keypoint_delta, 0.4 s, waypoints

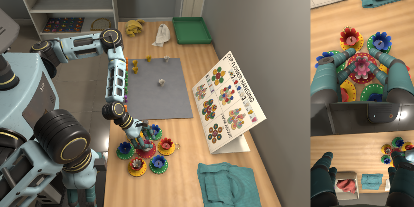R -143 519 180, 0 100 0, -2 0 100, 112, tips 19 -66 131, 19 66 131, -19 66 131, -19 -66 131. L -7 804 461, 62 77 -17, -26 0 -96, 26, tips 19 21 131, 19 -21 131, -19 -21 131, -19 21 131. Base. Camera 881, 2 76 65, 100 -3 0

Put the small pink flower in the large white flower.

R500500500500500500500500500i500500500m500500500r500500500 L500515499499501496501501505t500501500i500500500m500505499r500497498 B500500500
